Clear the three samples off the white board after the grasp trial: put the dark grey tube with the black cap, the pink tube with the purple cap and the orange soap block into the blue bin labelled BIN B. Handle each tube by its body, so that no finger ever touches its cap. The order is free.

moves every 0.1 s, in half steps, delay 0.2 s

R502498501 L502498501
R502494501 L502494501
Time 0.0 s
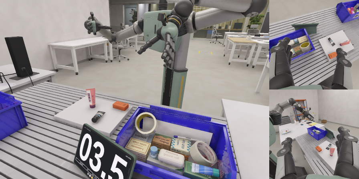C524 R441507521552507415414502448126t500425645i523574647m500574647r477574647e449537635 L519529404446574460437496578126t500576645i523426647m500426647r477426647e632479440

R503484503e500484500 L500482502e497484497
R501468504e500468500 L500468502e497468497
R501454504e498458499 L503454503e497458497
R502448501e497456497 L503448503e497458497
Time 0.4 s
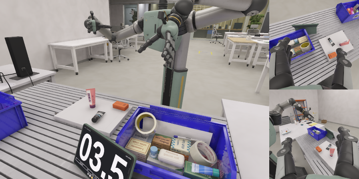C524 R441505521552507415414502448126t500425645i523574647m500574647r477574647e449535635 L519526404446574460437496578126t500576645i523426647m500426647r477426647e632478440

R502450501e497456497 L502448501e497458497
R502458501e500458498 L500456502e497460497
R500460502e500458500 L500460502e497458497
R501460504e500458500 L501460504e497458497
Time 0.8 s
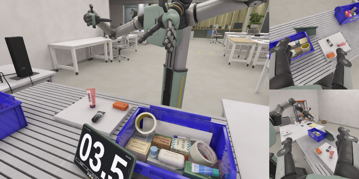C524 R441493521552507415414502448126t500425645i523574647m500574647r477574647e449524634 L519515404446574460437496578126t500576645i523426647m500426647r477426647e631467440

R503458503e500458500 L503458503e498458499
R503458503e500460500 L503458503e498460499
R503460503e500460498 L502458501e497462497
R502466501e502462500 L502466501e497462497
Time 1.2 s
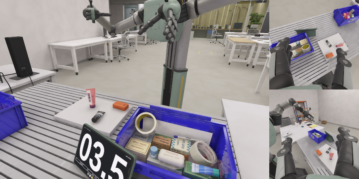C524 R441485521552507415414502448126t500425645i523574647m500574647r477574647e449515635 L519506404446574460437496578126t500576645i523426647m500426647r477426647e631458440

R502478501e502470501 L500478502e500468498
hold
hold
hold
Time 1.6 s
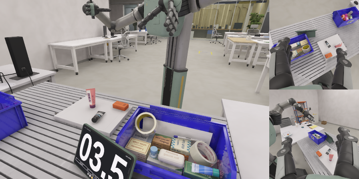C524 R441480521552507415414502448126t500425645i523574647m500574647r477574647e449509635 L519502404446574460437496578126t500576645i523426647m500426647r477426647e632452440

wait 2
Li500499500r500499500
Li500493497r500493497
Li500486493r500486493
Li500482490r500482490
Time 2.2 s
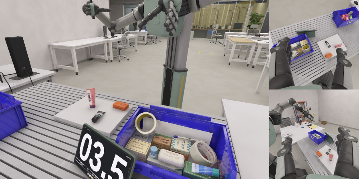C524 R441480521552507415414502448126t500425645i523574647m500574647r477574647e449509635 L519502404446574460437496578126t500576645i523424646m500426647r477424646e632452440

Li500479486r500479486
hold
Li500490492r500490492
Li500494496r500494496
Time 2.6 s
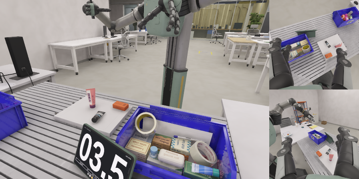C524 R441480521552507415414502448126t500425645i523574647m500574647r477574647e449509635 L519502404446574460437496578126t500576645i523405635m500426647r477405635e632452440

hold
L499504506500502498500t500497500m500503500
L493522514499506496500t500494500m500506500
L483546525498512492500t500491500m500509500
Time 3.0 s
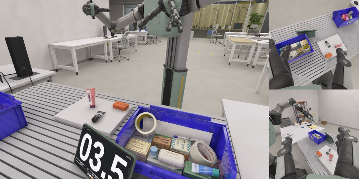C524 R441480521552507415414502448126t500425645i523574647m500574647r477574647e449509635 L519502404446574460437496578126t500576645i523397629m500426647r477397629e632452440

R500498502 L473568535499520488500t500489500m500510500
L468582540499524486500t500490500m500511500e458544444
L468582538499522488500t500492500m500511500e452582435
L470578538497522488500t500494500m500511500e447574443
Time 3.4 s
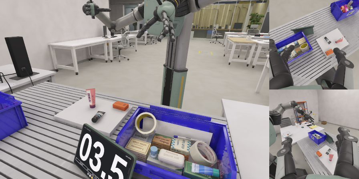C524 R441480521552507415414502448126t500425645i523574647m500574647r477574647e449509635 L513516411447578467448501586108t500564645i523397629m500438647r477397629e625456432

L469584542497524486500t500494500m500511500e441542450
L468590547496526484500t500494499m500511500
L464594550498526484500t500493499m500504500
L462592548498526484500t500492499m500504500
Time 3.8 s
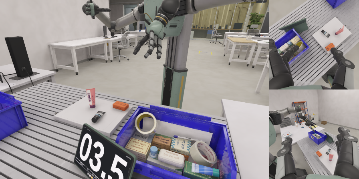C524 R441480521552507415414502448126t500425645i523574647m500574647r477574647e449509635 L506535419450583475465507593088t500557646i523397629m500451647r477397629e613467421

L464592546498526484500t500492500
L464594546498526484500t500501501m500505500
L465592545496526484500t500493500i500504504m500517498r500504504
L466592547496526484500t500501500i500501500m500501500r500501500
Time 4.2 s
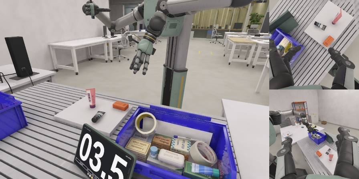C524 R441480521552507415414502448126t500425645i523574647m500574647r477574647e449509635 L499553428456588482483511598078t500550645i523397629m500455647r477397629e600472414

L464592548499522486500t500496499i500500499m500497500r500500499
L464592546500520490500t500497500i500498498r500498498e417554495
L465594545498520490500e416552501
L466590541497520488500t500498500i500499500r500499500e415550506
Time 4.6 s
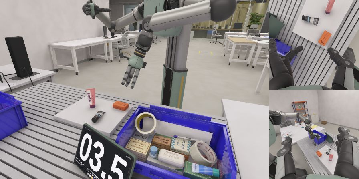C524 R441480521552507415414502448126t500425645i523574647m500574647r477574647e449509635 L491574438463592489502513599072t500549645i523399630m500459647r477399630e581485410

L477572532500518490500e421520506
L484546520500514492500e428482501
L490530511499510494500e432464500
L495530512499510494500e433466504
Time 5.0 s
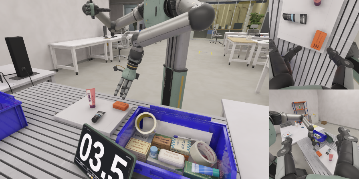C524 R441480521552507415414502448126t500425645i523574647m500574647r477574647e450509635 L485592445470595493517513598072t500546645i523397629m500456647r477397629e564493410

L494532510499510494500e438474506
L492532510499512494500e431474512
L496528507498514492500e429468515
L498516500499510494500e451474512
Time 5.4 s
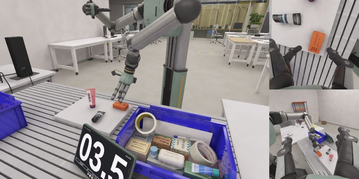C524 R441480521552507415414502448126t500425645i523574647m500574647r477574647e450509635 L482600447474596495527513596072t500546645i523398629m500456647r477398629e546485411

hold
hold
hold
hold
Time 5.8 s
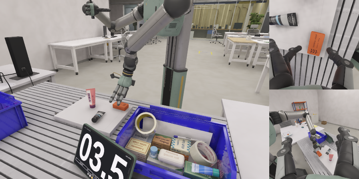C524 R441480521552507415414502448126t500425645i523574647m500574647r477574647e450509635 L482603447476597495531512594072t500546645i523398629m500456647r477398629e541481413

hold
hold
L503498503
hold
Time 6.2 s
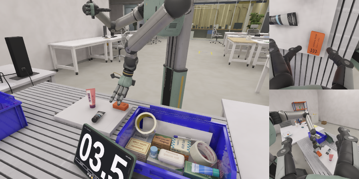C524 R441480521552507415414502448126t500425645i523574647m500574647r477574647e450509635 L482602447476597495531512594072t500546645i523398629m500456647r477398629e541481413

hold
L499516504
L496536507e468518514
L493542506e462514515
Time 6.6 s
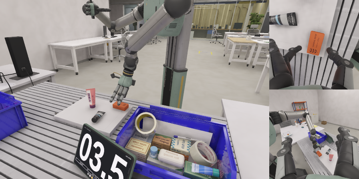C524 R441480521552507415414502448126t500425645i523574647m500574647r477574647e450509635 L482603448476597495531512594072t500546645i523398629m500456647r477398629e541481413

L495536503500502500500e468512514
L499532502e474512512
L500528500e478512511
L500514500
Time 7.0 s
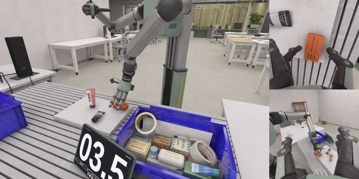C524 R441480521552507415414502448126t500425645i523574647m500574647r477574647e449509635 L481613449477597495532512594072t500546645i523398629m500456647r477398629e533485416

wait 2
Lt500499500m500502500
Lt500495500m500505500
Lt500492500m500509500
Lt500489500m500511500
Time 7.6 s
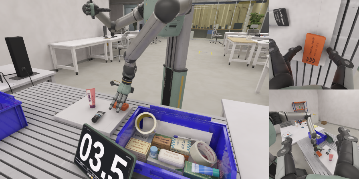C524 R441480521552507415414502448126t500425645i523574647m500574647r477574647e450509635 L480614448476597495532512594072t500546645i523398629m500456647r477398629e532486416

Lt500488500m500512500
Lt500499500m500504500
L500500498t500496499i500501501m500504499r500501501
Lt500491498i500504503m500511497r500504503
